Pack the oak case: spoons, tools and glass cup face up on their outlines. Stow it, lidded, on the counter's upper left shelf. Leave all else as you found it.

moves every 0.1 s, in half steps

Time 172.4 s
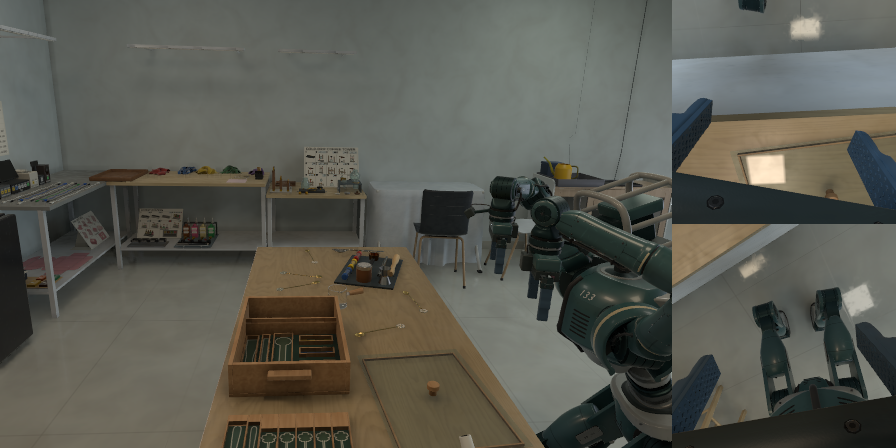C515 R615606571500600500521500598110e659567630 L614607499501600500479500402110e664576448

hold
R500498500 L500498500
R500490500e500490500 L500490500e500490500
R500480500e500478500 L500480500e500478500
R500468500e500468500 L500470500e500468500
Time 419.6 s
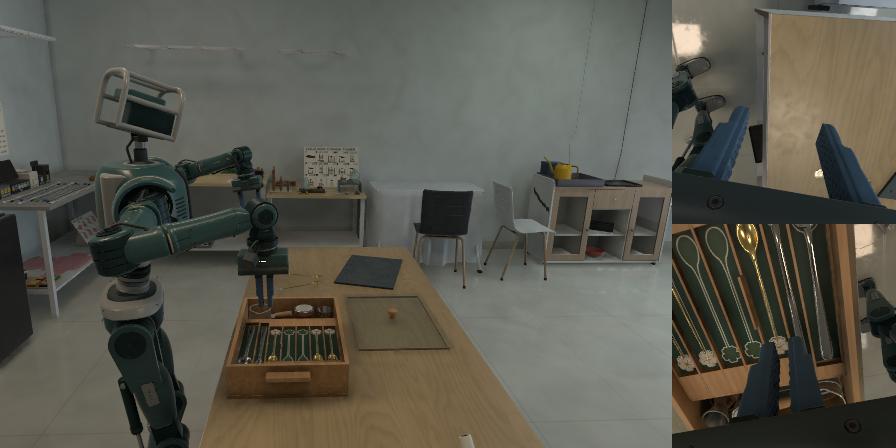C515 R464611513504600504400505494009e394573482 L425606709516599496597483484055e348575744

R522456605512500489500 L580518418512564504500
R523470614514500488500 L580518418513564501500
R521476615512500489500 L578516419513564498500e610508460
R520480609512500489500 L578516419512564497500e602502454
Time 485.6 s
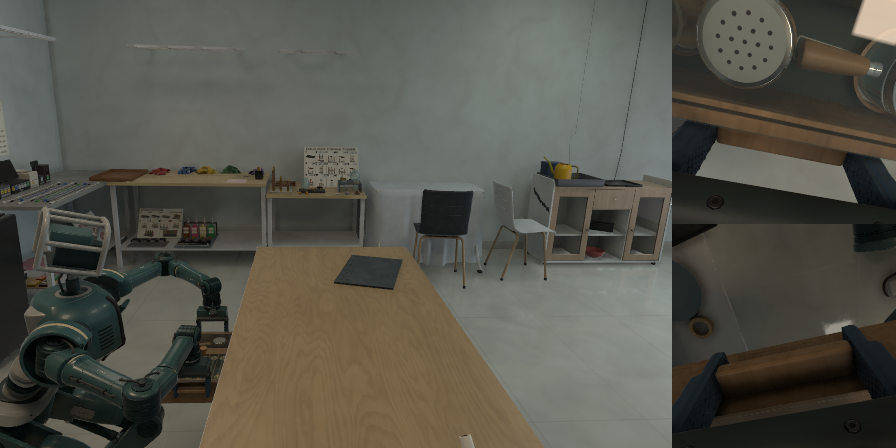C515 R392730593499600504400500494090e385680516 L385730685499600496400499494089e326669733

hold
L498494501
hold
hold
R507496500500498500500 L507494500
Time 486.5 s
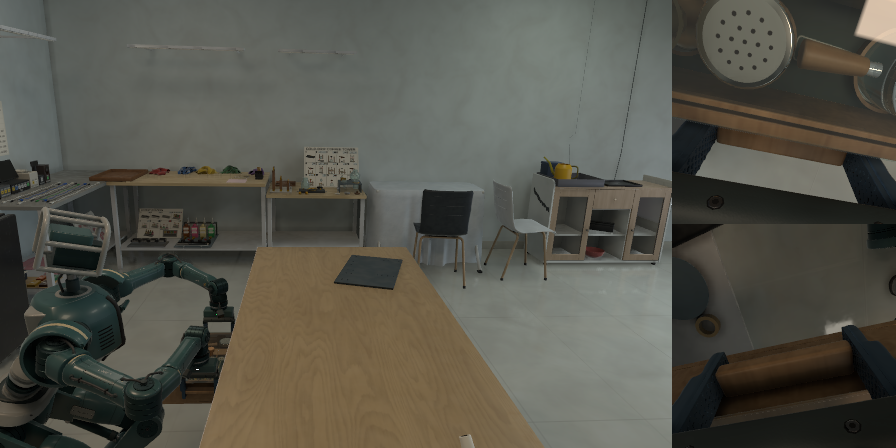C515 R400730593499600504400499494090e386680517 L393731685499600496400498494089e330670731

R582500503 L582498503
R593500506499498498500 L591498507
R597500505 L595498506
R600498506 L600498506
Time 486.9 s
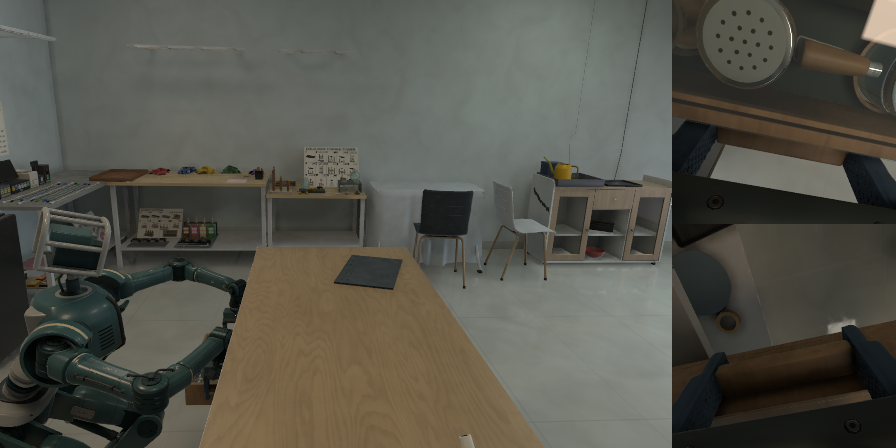C515 R420732594498600504400499494090e388680523 L412733686498600495400498494089e343671723

R600498506 L599500504
R597498505 L595498506
R590498505 L588498506
R575496505 L574496503
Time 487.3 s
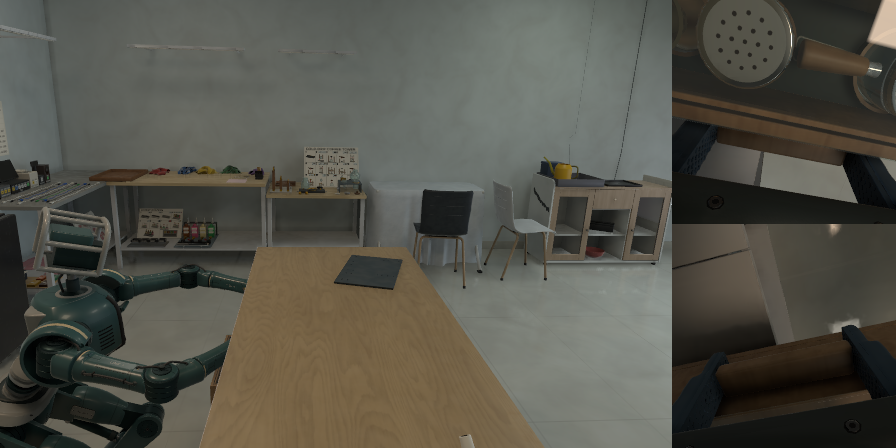C515 R439733596498600505400498494090e391680534 L432734688498600495400498494089e358673709

R560494503 L558496505
R540492502 L538494503
R524490501 L523492502
R513490501 L510490501
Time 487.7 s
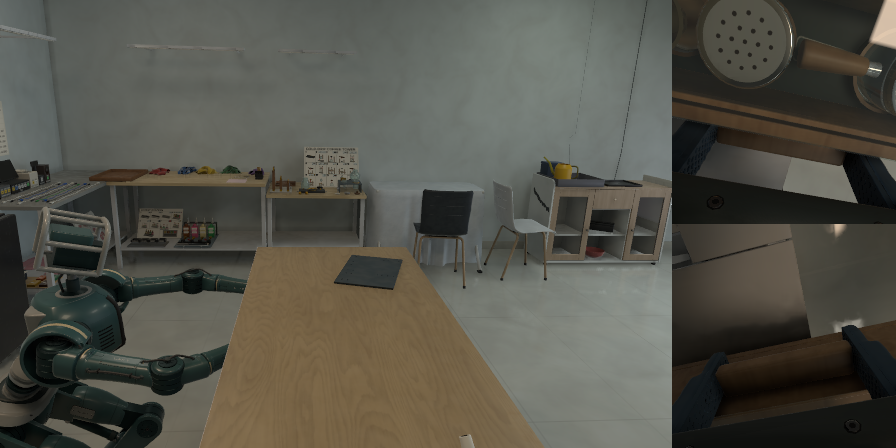C515 R446734596499600504400499494090e392679542 L439735688499600495400499493089e365674698

hold
R500490500499500498500
hold
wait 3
R498490501 L499490498503502501500
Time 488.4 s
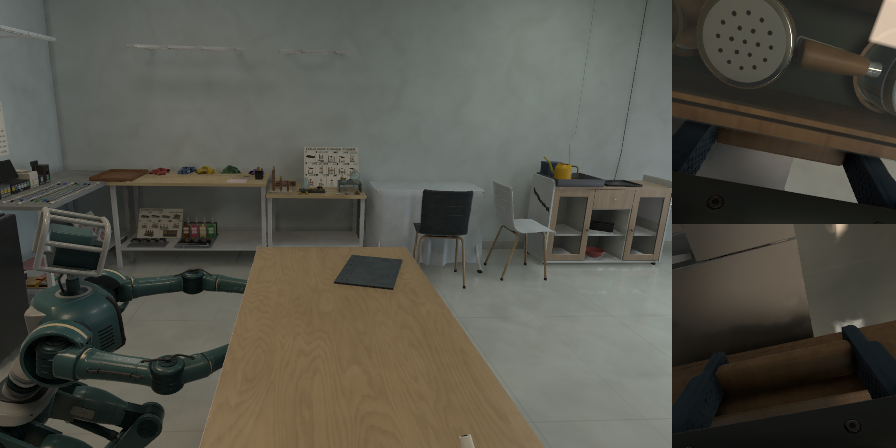C515 R447734596499600504400499494090e392679542 L440734688499600495400499493089e365674698

R498488501
L499490498
hold
hold
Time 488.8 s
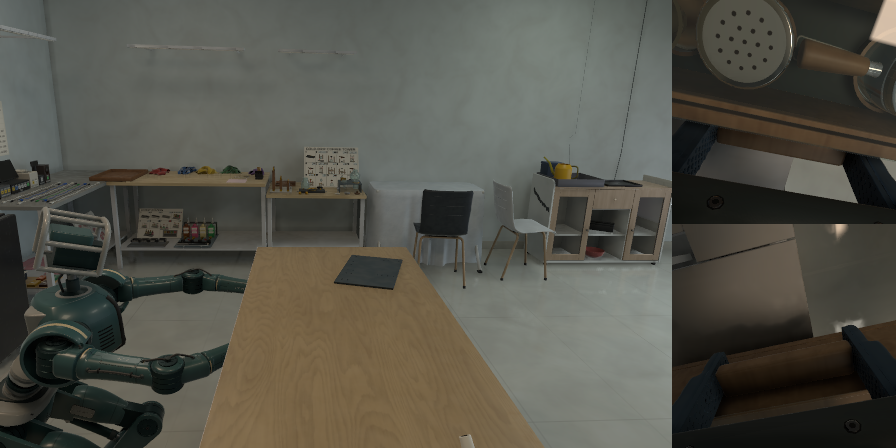C515 R447733596499600504400499494090e392679542 L440734688499600496400499493089e365674697

B504500500
B516499500
L499492498 B532498500
B546497500
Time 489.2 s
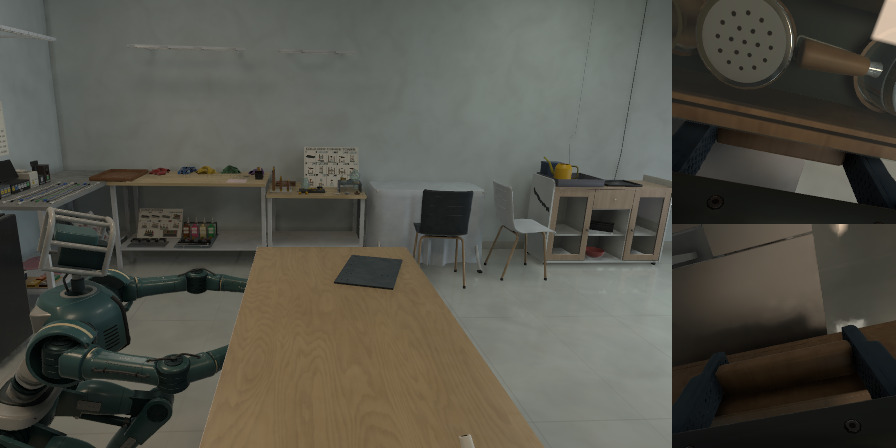C515 R453733597499600504400499494090e398679543 L446734689499600496400499494089e371674698

B553496500
B554496500
B547497500
B534498500
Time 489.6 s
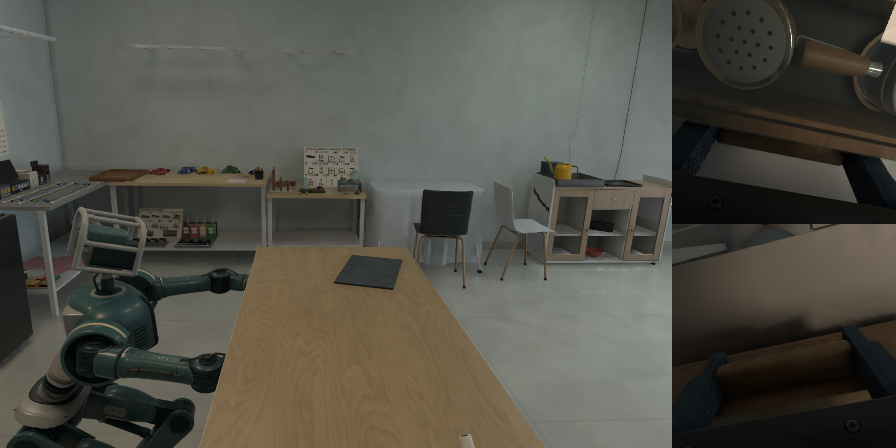C515 R475733599499600504400499494090e420679545 L468734691499600496400499493089e393674700

B517499500
hold
hold
hold
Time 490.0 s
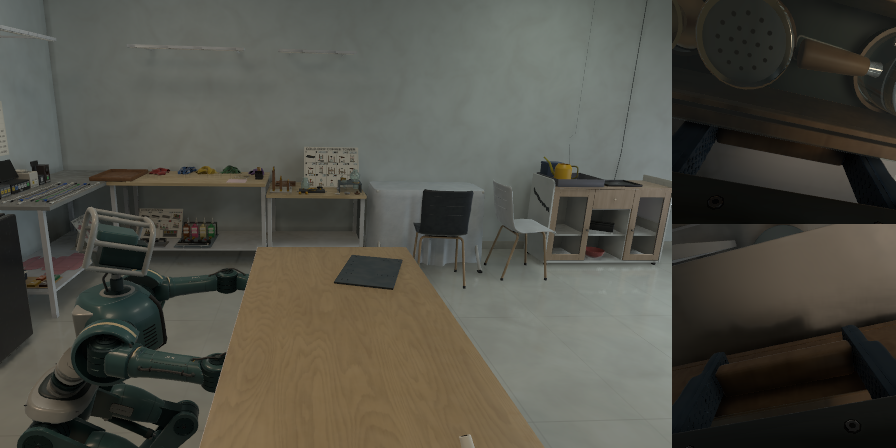C515 R479733599499600504400499494090e424679545 L472734691499600496400499493089e397674700

hold
hold
R499492498500498500500 L500492500
R499494498 L500494500
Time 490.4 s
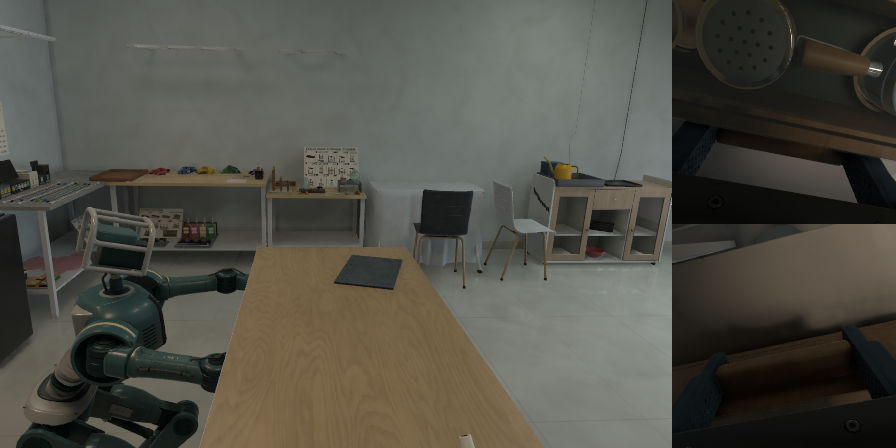C515 R479733599499600504400499494090e424679545 L472734691499600496400499494089e397674700

R498500501 L497500499
R498504501 L497504499
R498504501 L498504501
R497502499 L500502500
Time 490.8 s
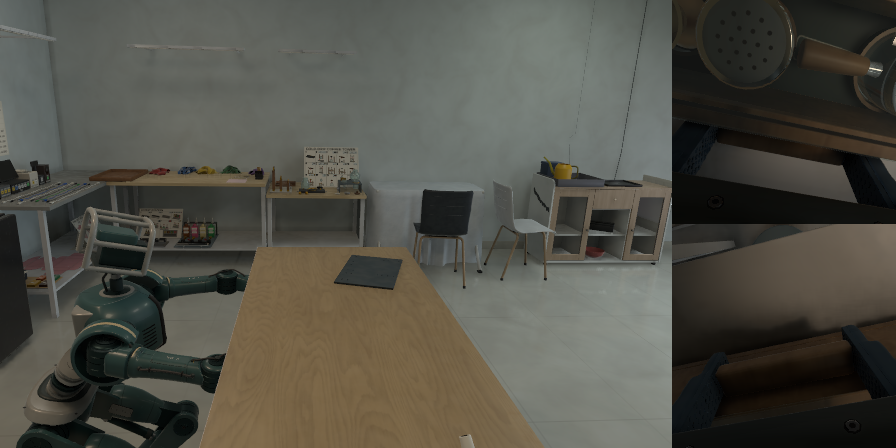C515 R479735599499600504400499494090e424680546 L472736691499600496400499493089e397675700

R497502499 L500502500
R499504498 L499504498
R500504500 L497504499
R498504501 L497504499
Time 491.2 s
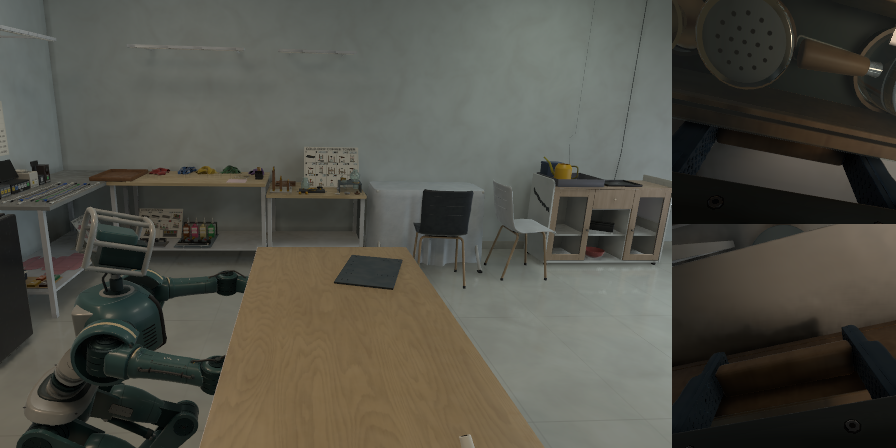C515 R479738599499600504400500494090e424681546 L472738691500600496400499494089e397676700

R497502499 L498506501
R500492500500498500500 L500492500500502500500
R498492501 L498492501
hold
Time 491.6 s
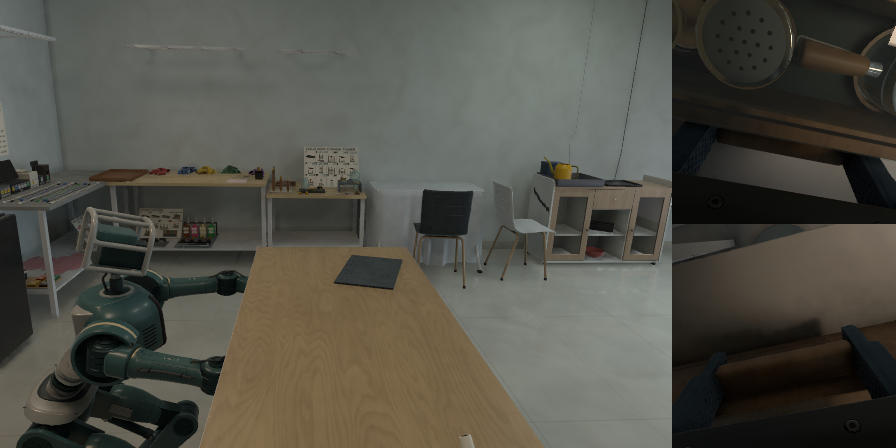C515 R479738599499600505400500494090e424681545 L472738691500600497400499494089e397676700

R497492499 L497492499
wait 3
R497496499 L497496499
R497498499 L497498499
R497502499 L497502499
R500510500500500500520 L499510498498500501520
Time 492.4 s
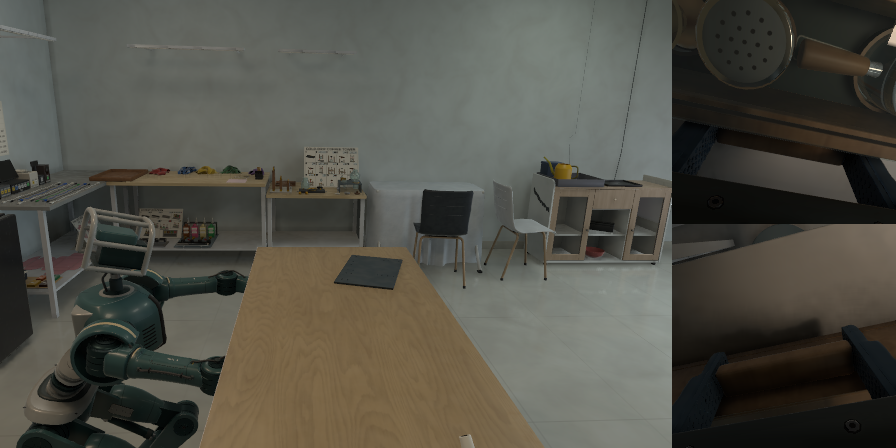C515 R479738599499600505400500494090e424681545 L472738691500600497400499494089e397676700

hold
R499508498 L498508501
hold
R498502497498500501500 L499500503502500499500
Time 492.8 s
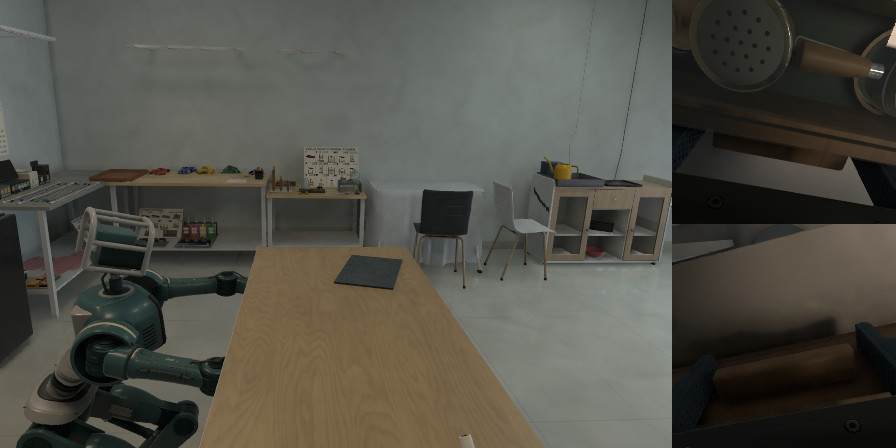C515 R479739599499600505400500494110e424682545 L471740691499600496400499494109e397677700

R501500487493500500500 L500498514509500499500
R501496476484500498500 L497496528517500501500
R498492461474500498500 L491494540526500502500
R490492452470500498500 L478492543528500503500
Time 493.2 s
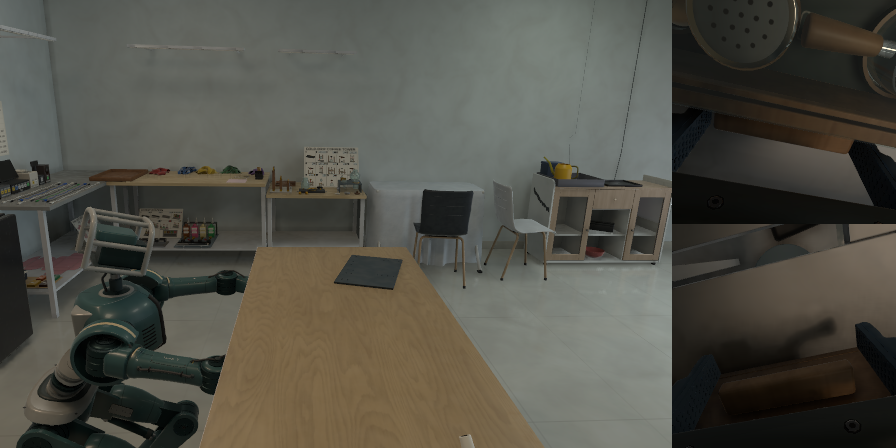C515 R478739594500600494400500494110e424680546 L471739696499600507400499494109e397675701

R461494463480500499500 L449494529518500502500
R430498482 L422496506507500500500
R407498490 L400498494
R395498493 L390500489
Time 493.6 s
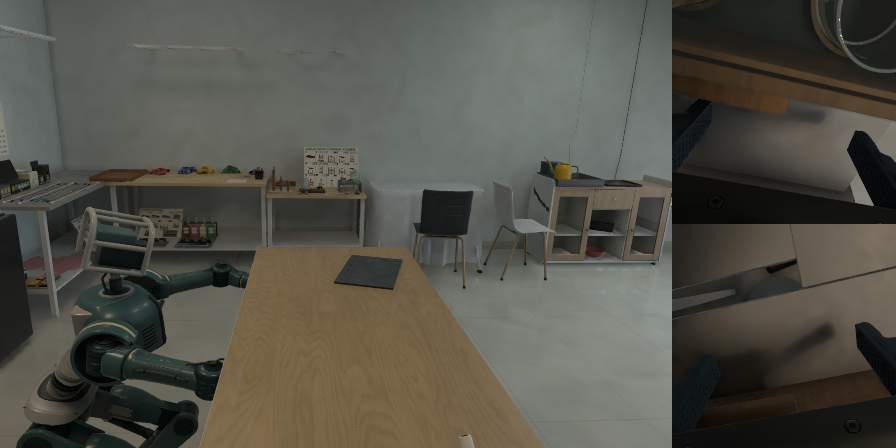C515 R466738589501599485400500494110e423679535 L456738699499599516400500494109e387672715

R386500491 L384500491
R385500493 L382500489
R385498493 L381500490
R385498493 L381500490
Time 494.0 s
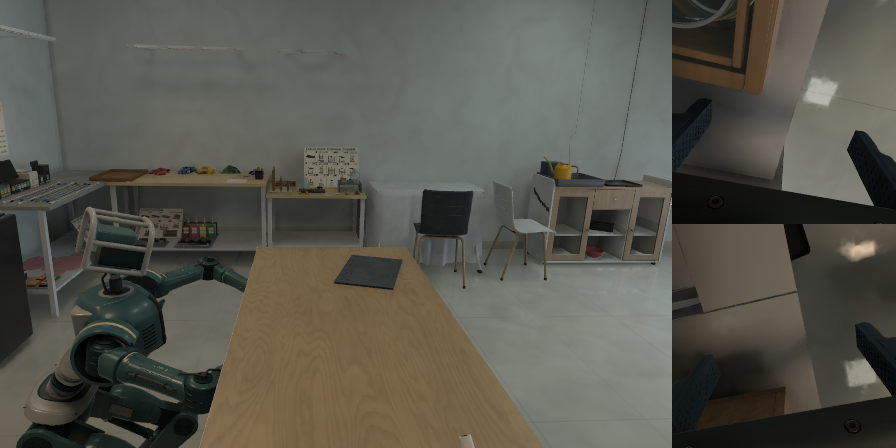C515 R443738587502599485400501494110e419681524 L432738697499599516400500494109e370671729

R385498493501500504500 L386500491
R385500493501498504500 L395500490e431496534
R405494498497480502500 L415500492e446496524
R440488507493452500500 L443500494e465498516
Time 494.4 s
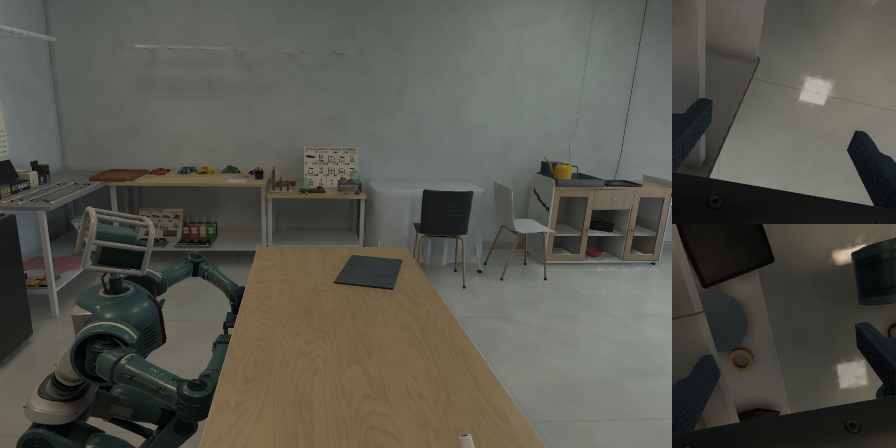C515 R420737586502599484401500488110e417682519 L410738695499599515400500494109e355671737

R477484515489432498500 L470502498e481500508
R501482519488426496500
R513482520488424493500
R519482521490422492500
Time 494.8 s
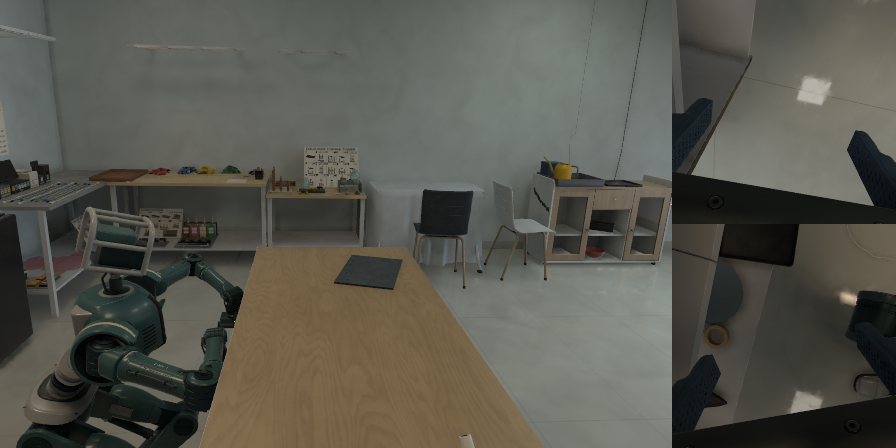C515 R418734589515597480420500440110e420678526 L406738695498599515400499494109e353671738

R520482523492422491500 L500500500
R521482524493424490500
R519482526494424487500
R518482527497422488500
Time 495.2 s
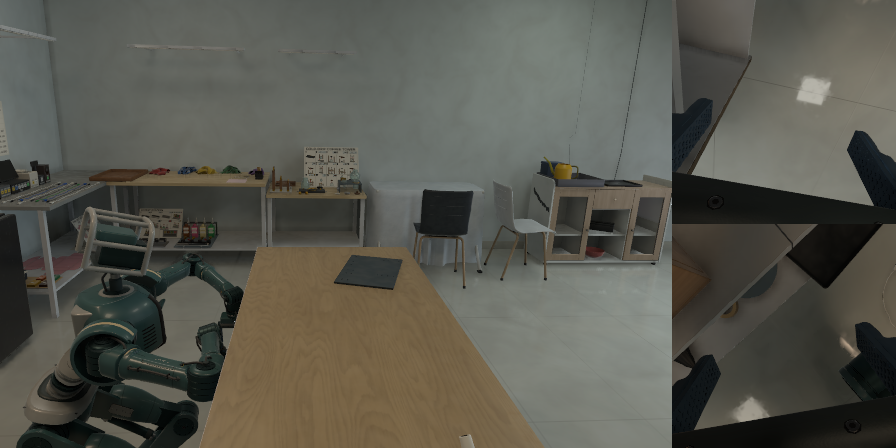C515 R423730594532594488463500407110e421673528 L406738695498599515400499494109e353671738

R519482528497422488500
R519482528498424487500
R516482528501430487500
R511484524503438491500
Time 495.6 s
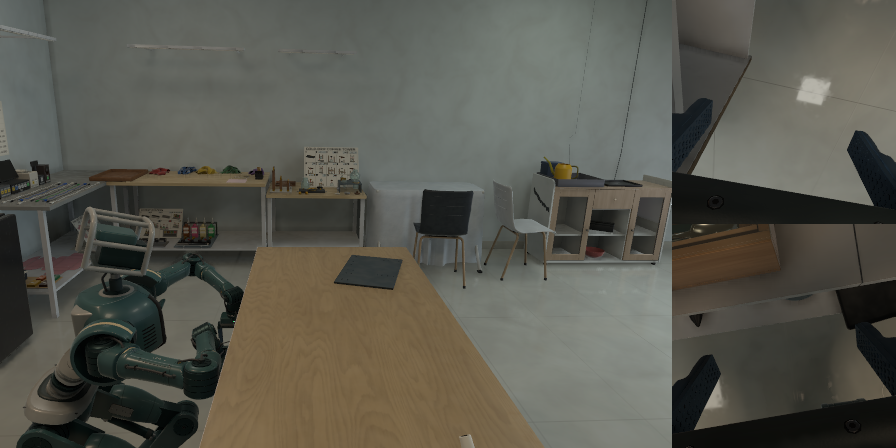C515 R426726600542590507517499401110e420670523 L406738695498599515400499494109e353671738

R508488519503454493500
R505492511504470495500
R502496506502484496500
hold
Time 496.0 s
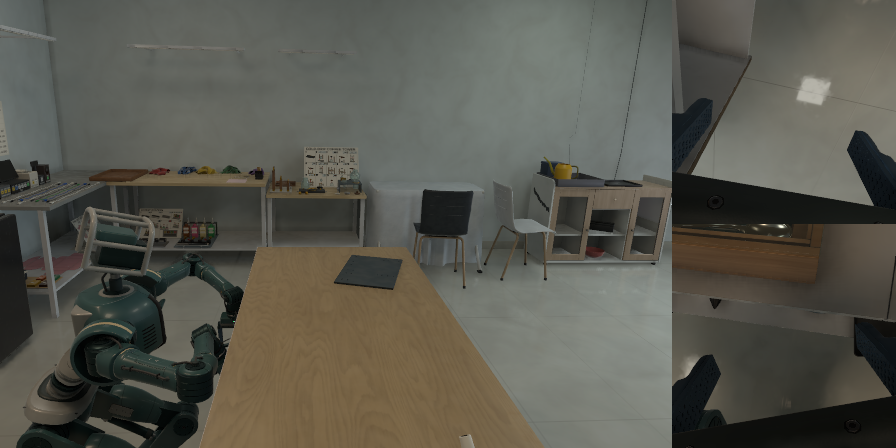C515 R427724603543588519541500409110e418669519 L406738695498599515400499494109e353671738

hold
hold
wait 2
R500502500 L500502500
R500504500
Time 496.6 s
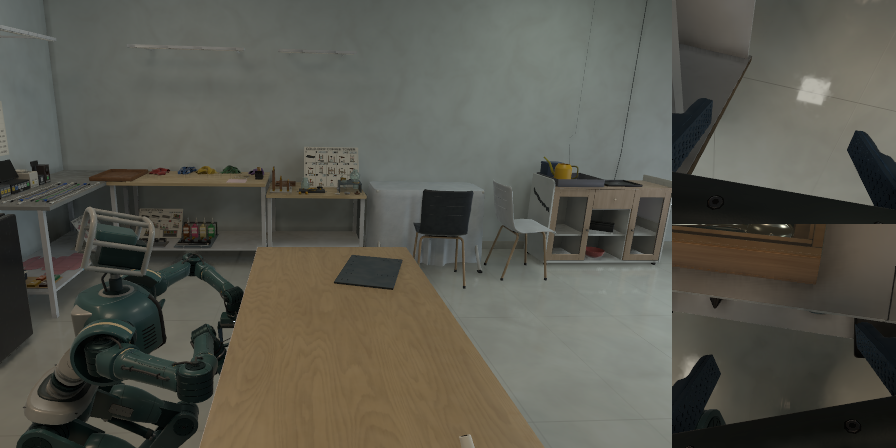C515 R427725603543588519541500409110e418669519 L406739695498599515400499494109e353671738

hold
hold
hold
hold
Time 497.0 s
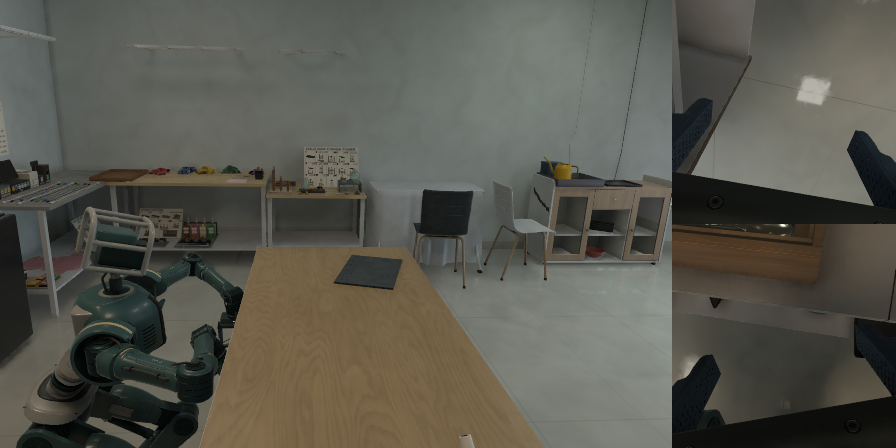C515 R427725603543588519541500409110e418669519 L406739695498599515400499494109e353671738

hold
hold
hold
hold
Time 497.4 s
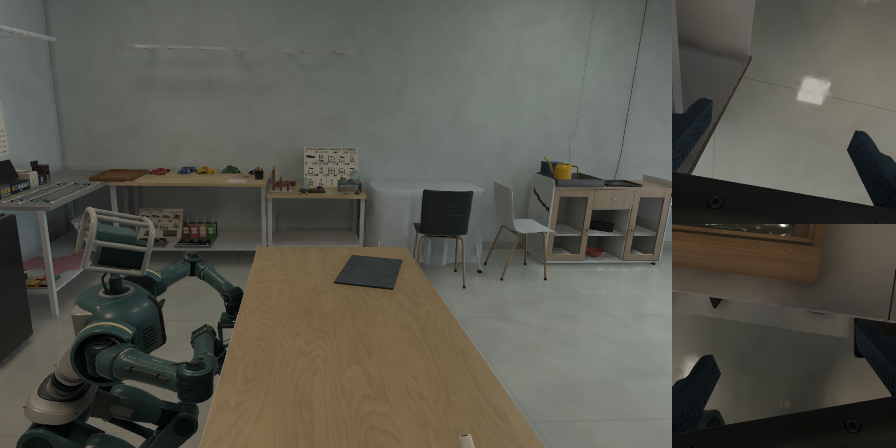C515 R427725603543588519541500409110e418669519 L406739695498599515400499494109e353671738

done
